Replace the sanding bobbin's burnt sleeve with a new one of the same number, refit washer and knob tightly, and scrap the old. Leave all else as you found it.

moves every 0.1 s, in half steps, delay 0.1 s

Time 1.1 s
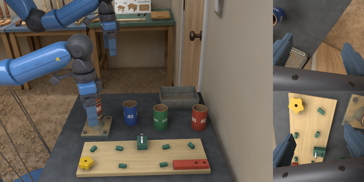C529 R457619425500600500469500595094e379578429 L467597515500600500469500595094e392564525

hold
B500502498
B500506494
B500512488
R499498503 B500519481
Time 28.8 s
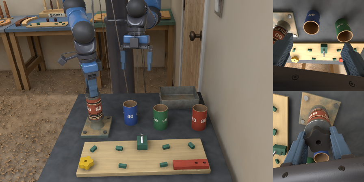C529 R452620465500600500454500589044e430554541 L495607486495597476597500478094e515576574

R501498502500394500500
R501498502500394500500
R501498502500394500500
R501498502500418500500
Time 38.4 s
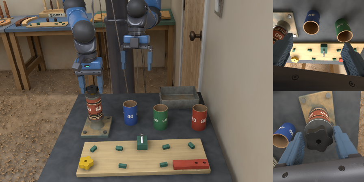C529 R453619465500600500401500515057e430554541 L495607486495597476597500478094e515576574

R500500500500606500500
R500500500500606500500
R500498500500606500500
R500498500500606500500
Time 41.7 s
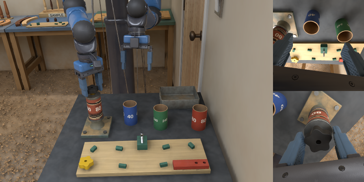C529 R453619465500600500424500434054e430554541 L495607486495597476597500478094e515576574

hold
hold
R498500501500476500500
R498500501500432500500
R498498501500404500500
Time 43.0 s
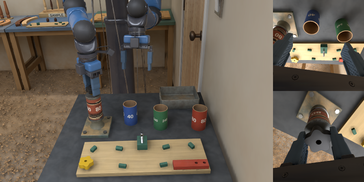C529 R453619465500600500571500430044e430555541 L495607486495597476597500478094e515576574

R499496498500394500500
R499496498500394500500
R499496498500394500500
R499496498500394500500
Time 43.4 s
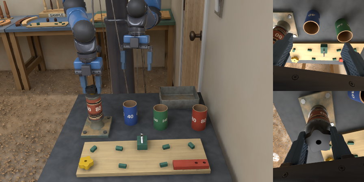C529 R452619465500600500600500503044e430555542 L495607486495597476597500477094e515576574

R499496498500394500500
R501496497500394500500
R502496499500394500500
R502496499500394500500
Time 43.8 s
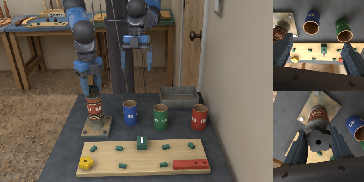C529 R452619465500600500567500574044e430555542 L495607486495597476597500478094e515576574

R502496499500394500500
R502494499500394500500
R502494499500394500500
R502494499500394500500
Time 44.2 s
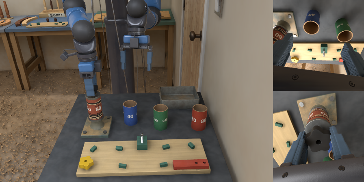C529 R452619465500600500493500600044e430555541 L495607486495597476597500478094e515576574

R503494501500394500500
R501496502500394500500
R501500502500394500500
R500500500500394500500
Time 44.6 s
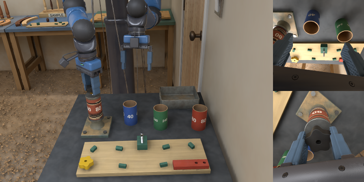C529 R452618465500600500423500564044e430554541 L495607486495597476597500478094e515576574

R500500500500394500500
R500498500500418500500
R501498502500460500500
hold
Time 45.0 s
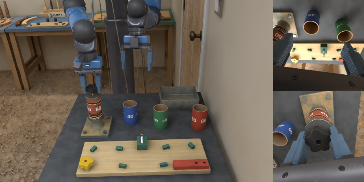C529 R453618465500600500400500495044e430554541 L495607486495597476597500478094e515576574

hold
hold
R498486501 L500500500500500500486
R499474503498502501500
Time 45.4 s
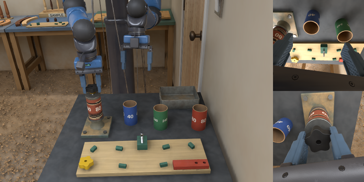C529 R453618465500600500400500491044e430554541 L495607486495597476597500478094e515576574

R493476515493508498500
R484484533490512495500 L498498501
R470492560487514494500 L481502494502502499500
R458498583488514496500 L462506484506506498500
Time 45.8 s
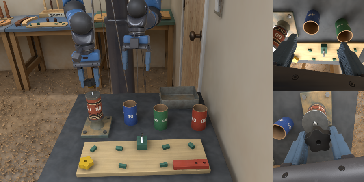C529 R450613470502600494400502497044e428560547 L494607485495597476597500477080e515576574

R452506596488514496500 L444512473509510497500
R451508594488516496500 L428514466511512496500
R454510591488516496500 L421516463511514496500
R456510586488516496500 L420518461513514495500
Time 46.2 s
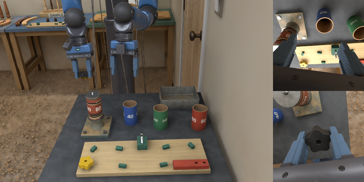C529 R440614490504599483400506508044e420574572 L481610479496599484595499470080e510572564

R466508572490512495500 L419518459513514495500
R477504549492508496500 L420516461512514498500
R488502526 L423516462512512498500
R496502508500502500500 L430514464511512496500
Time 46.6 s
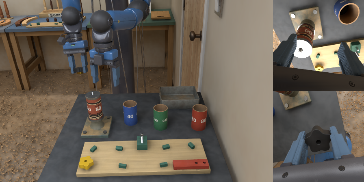C529 R434615503506597476402509515044e414578592 L465614471498600493592499461080e499562548

L447510472508510497500
L464508481504506499500
L482504492503502501500
hold
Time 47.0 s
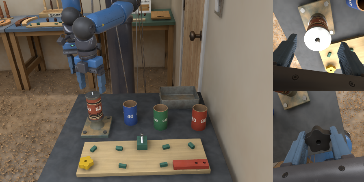C529 R433616503505597476402509516044e414578593 L452616465500600500589500454080e489549536

L501500502500500500500
hold
hold
hold
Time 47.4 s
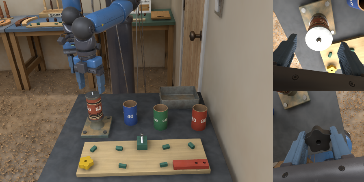C529 R433615504505597476402509516044e414578593 L452616465500600500589500454080e489548535

hold
L501498502
L499498503
hold
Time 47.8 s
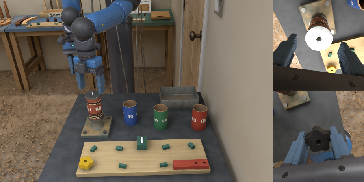C529 R433616504505597476402509516044e414578593 L452616465500600500589500454080e489548535

hold
hold
L502514499
L502530499
L503532501
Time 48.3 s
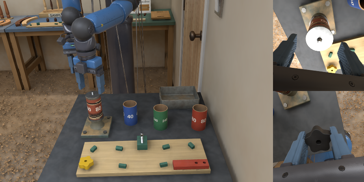C529 R433615504505597476402509516044e414578593 L452618465500600500589500454080e489548535

L503524501
L501514502
L500504500
hold
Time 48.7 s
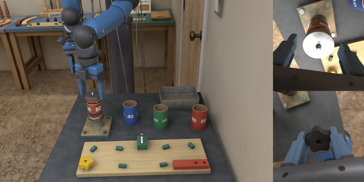C529 R433615504505597476402509516044e414578593 L452623465500600500589500454080e488547534

hold
L500500500500500500466
hold
hold
hold
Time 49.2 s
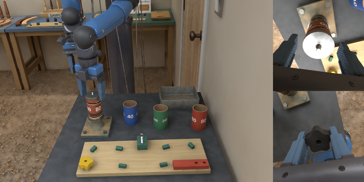C529 R433615504505597476402509516044e414578593 L452623465500600500589500454077e488546534

hold
hold
L501496502
L500482500
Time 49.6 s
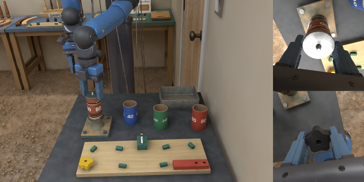C529 R433615504505597476402509516044e414578593 L452623465500600500589500454057e488546534

L500466500
L500458500
L503458503500502500500
L525466510500506500500
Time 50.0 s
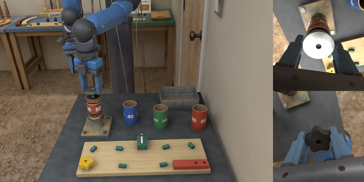C529 R433615504505597476402509516044e414578593 L452616465500600500589500454057e489548535

L550480520500508500500
L572492529500510500500
L584498540500512500500
L571500562500514500500
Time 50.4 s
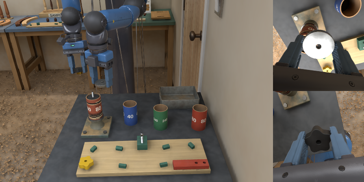C529 R433616504506597476402510516044e414578593 L464613470500600500585500448057e495557542

L546500581500516500500
L512506591499516498500
L484516593501516497500
L478544576502516499500
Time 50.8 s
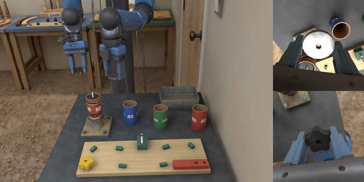C529 R433615504505597476402509516044e414578593 L472614487500600499579500438057e504569558

L483572553500516500500
L489590529500514500500
L496598512501512502500
L499600504501512502500
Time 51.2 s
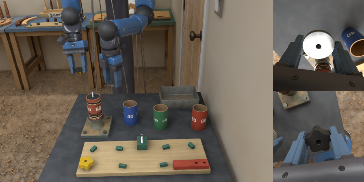C529 R433615504505597476402510516044e414578593 L469628497500600500572500431057e506573568

L498598501500512500500
R498498501 L497590499498512501500
L498582501498510501500
L500568500
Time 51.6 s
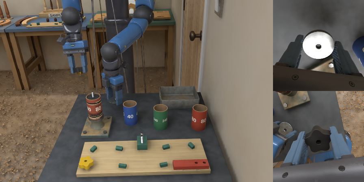C529 R433615504505597476402509516044e414578593 L469652498500600500564500424057e505573567

L499550498
L500526500
hold
hold
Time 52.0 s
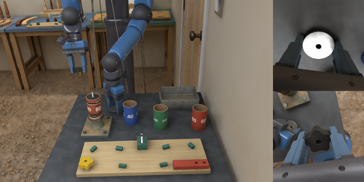C529 R433615504505597476402509516044e414578593 L469661498500600500564500423057e503571563

L501500502500500500523
hold
hold
hold
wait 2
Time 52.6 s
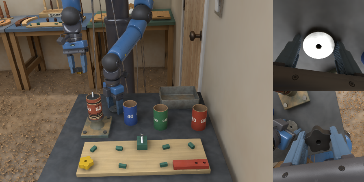C529 R433615504505597476402509516044e414578593 L469661498500600500564500423071e503571563

L500498500
L500486500
L499472498498500501500
L495466491492494507500
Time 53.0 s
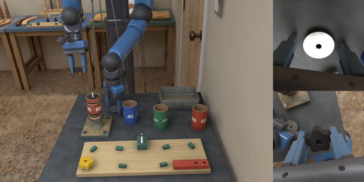C529 R433615504505597476402509516044e414578593 L469660498500600500564500423080e503571564

L492464484484486514500
L485454471480482516500
L479440459478482516500
L473430448479484518500
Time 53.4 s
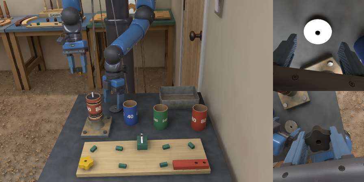C529 R433615504505597476402509516044e414578593 L467652494492599489570498429080e507574570

L470426441481484518500
R500500500 L468424435480484516500
L468428435480484516500
L473440442478484516500
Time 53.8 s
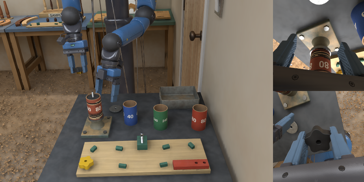C529 R433615504505597476402509516044e414578593 L460635481482594472579497439080e507574569

L475452447477482519500
L481472458479482518500
L484492467480484516500
L484526467488490508500
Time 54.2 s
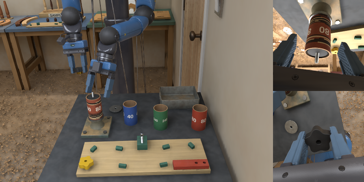C529 R433615504505597476402509516044e414578593 L455625470475586455587499450080e506573568

L480552462
L482550466498500501500
L487538477
L494520489
